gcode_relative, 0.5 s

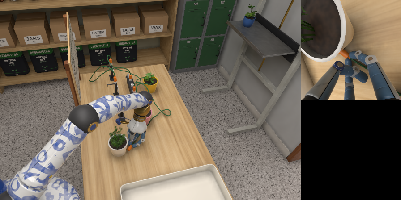R 489 261 12, -27 -25 -93, 65 66 -37, 17, tips 0 28 102, 11 -3 145, -9 -3 145. Base. Camera 362 -349 953, 22 67 -71, 96 -27 5

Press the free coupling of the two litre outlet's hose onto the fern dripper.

G91 G1 X8.2 Y7.7 Z27.3 A0.0 B0.0 C0.0 S3.0
M100 (thumb) 0.0 -0.1 -2.0
M100 (index) -4.9 -5.0 -3.0
M100 (middle) 2.9 -4.4 -1.7
